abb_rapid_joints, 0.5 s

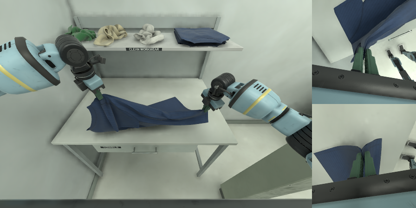R joints 82 40 -66 80 -115 86 -74, 592 -286 947, 19 1 -98, -92 -34 -18, 6. L joints 109 46 -83 98 84 -94 12, 528 254 1098, 19 3 -98, -62 -77 -15, 6. Torso joints 486. Base. Head 0 43. Camera 137 0 1414, 73 0 -68, 0 -100 0
T_ROB_R: MoveAbsJ [82.0,39.7,-65.9,80.0,-114.9,86.2,-74.4], vmax, fine, tool0;
T_ROB_R: g_MoveTo 6.1;
T_ROB_L: MoveAbsJ [108.8,46.0,-82.5,98.5,84.1,-94.5,12.4], vmax, fine, tool0;
T_ROB_L: g_MoveTo 6.2;
Set_torso [486.1];
Set_base [0.0,0.0,0.0];
Set_head [-0.1,43.0];

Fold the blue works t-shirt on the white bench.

T_ROB_R: MoveAbsJ [84.5,44.8,-62.7,89.7,-117.1,86.5,-65.4], vmax, fine, tool0;
T_ROB_R: g_MoveTo 3.1;
T_ROB_L: MoveAbsJ [109.9,49.5,-81.7,101.2,78.2,-90.0,-0.5], vmax, fine, tool0;
T_ROB_L: g_MoveTo 0.0;
Set_base [0.0,0.2,0.0];
